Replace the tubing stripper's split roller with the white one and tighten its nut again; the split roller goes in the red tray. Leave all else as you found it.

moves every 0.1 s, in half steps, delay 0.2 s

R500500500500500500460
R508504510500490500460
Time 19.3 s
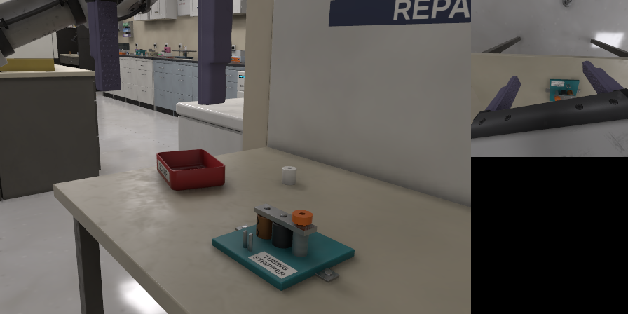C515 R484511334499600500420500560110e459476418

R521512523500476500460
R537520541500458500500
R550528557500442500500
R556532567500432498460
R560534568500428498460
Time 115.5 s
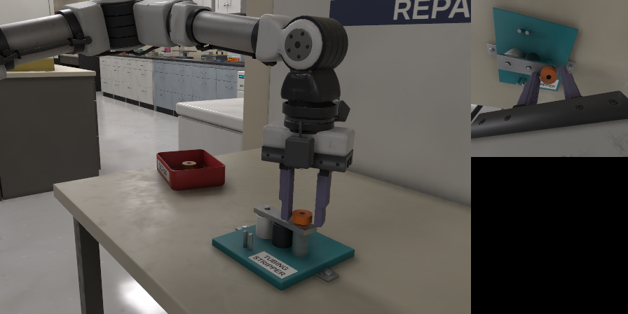C515 R524559381500600500596500472035e452490434

R498500500500496500500
R500500500500500500464
hold
hold
hold
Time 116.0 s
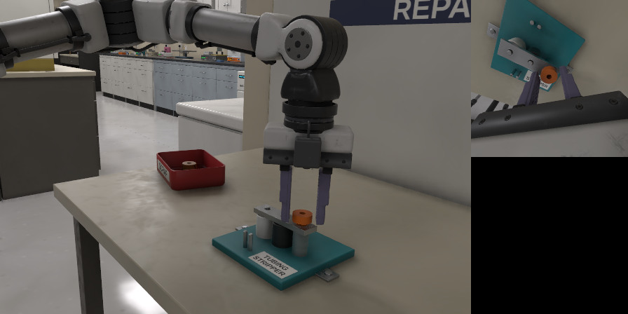C515 R524559381500600500599500483029e451489435

hold
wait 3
R502500500500544500500
R502500500502588500500
R502500500502608500500
R502500500502610500500
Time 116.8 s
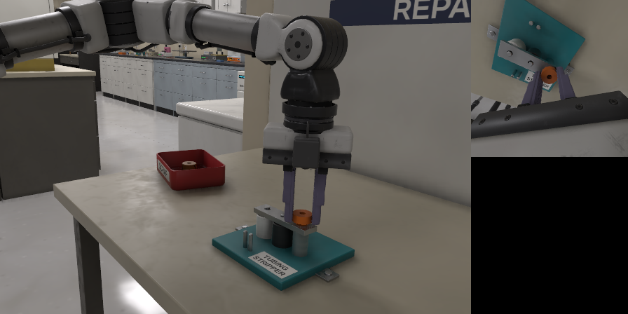C515 R524559381500600500596500473025e451490435

R502500500500610500500
R502500500500610500500
R502500498502612500500
R502500498502612500500
R502500498502610500500
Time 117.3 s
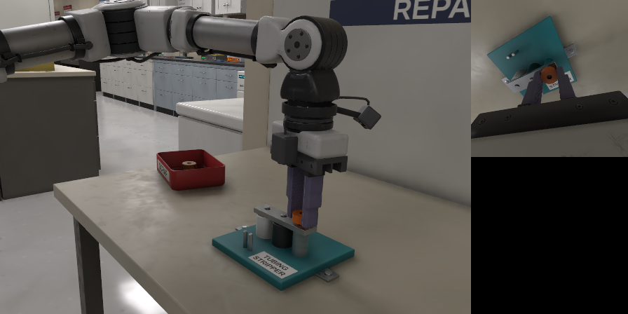C515 R524559381500600500532500405025e452494436

R502500498500610500500
R502500498500612500500
R502500498500612500500
R502500498500610502500
R502500498502610502500
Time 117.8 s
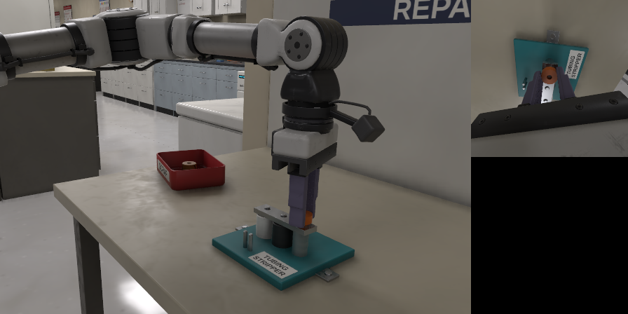C515 R524559381500600500431500427025e452498437

R502500498500612500500
R502500498500612500500e502518502
R502500498500610500500
R502500498500610500500
R502500498502612502500
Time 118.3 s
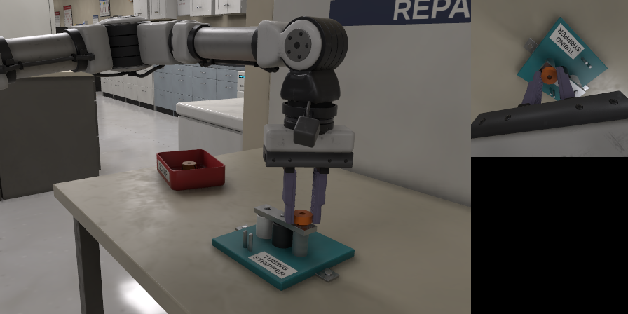C515 R524559381500600500401500517025e453502437

R502500498502606502500
R502500498502578500500
R502500498500548500500
R502500498502532500500
R502500498502528500500
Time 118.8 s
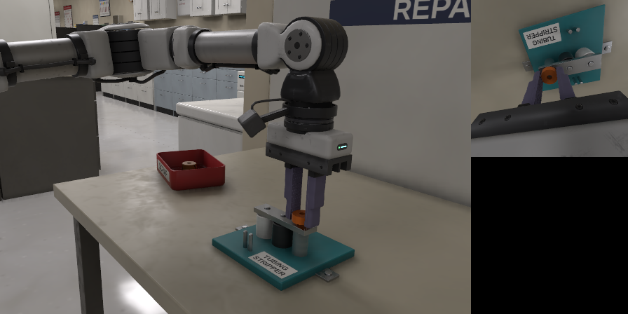C515 R524559381500600500446500584025e453503437

R502500498500528500500
R502498498500528500500
R502498498502526500500
R502498498502526500500
R502498498500528500500
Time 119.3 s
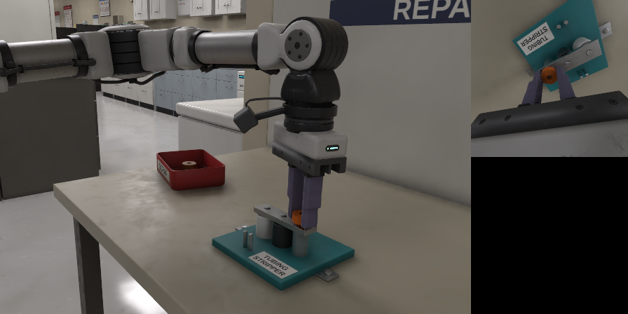C515 R524559381500600500466500594025e453504437

R502498498502528500500
R502498498502528500500
R502498498500528500500
R502498498500530500500
R502498498502528500500
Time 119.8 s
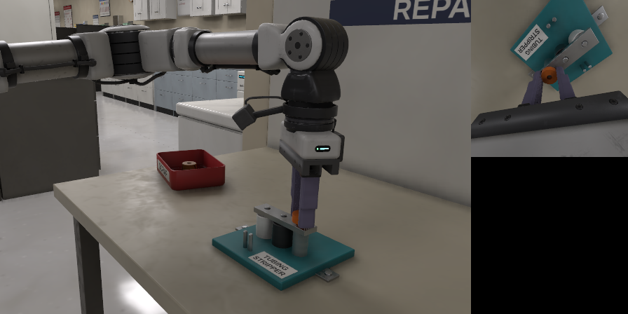C515 R524559381500600500488500599025e453504437

R502498498502522498500
R502498498500516498500
R502498498500514498500
R502498498500514498500
R500500500500500500500
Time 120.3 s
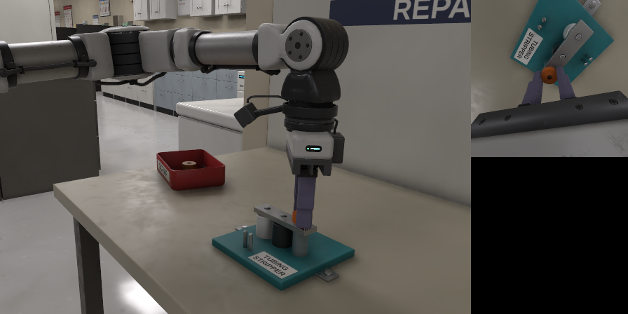C515 R524559381500600500506500600025e453504437

hold
hold
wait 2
R500500500500498500519
hold
hold
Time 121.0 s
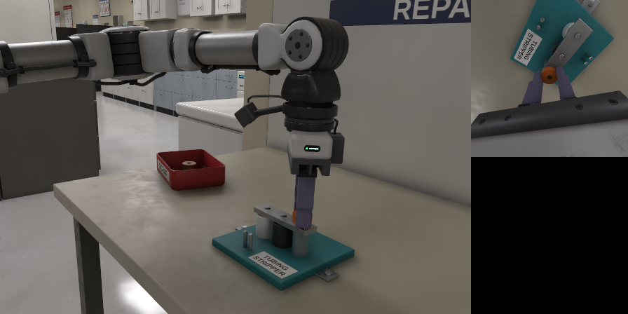C515 R524559381500600500508500600025e453504437

hold
hold
hold
R500500500500500500526
R500486500
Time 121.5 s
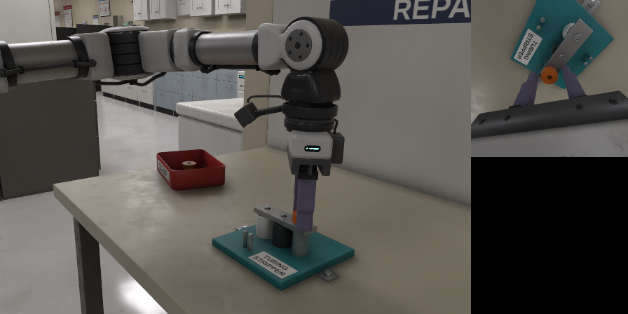C515 R524559381500600500507500600044e453504437

R500466500
R500440500
R498420498
R500410498
R500412500
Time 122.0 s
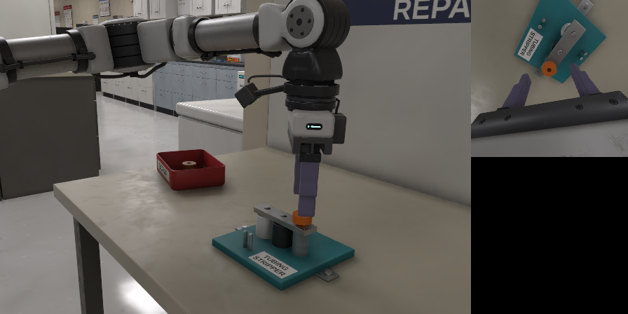C515 R524550381500600500507500600070e453501437

R500430500
R500450500
R500474498
R500490500
hold
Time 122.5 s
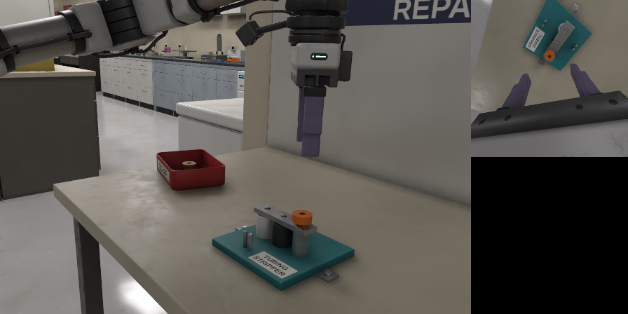C515 R524532381500600500508500600070e453491434

hold
hold
hold
hold
hold
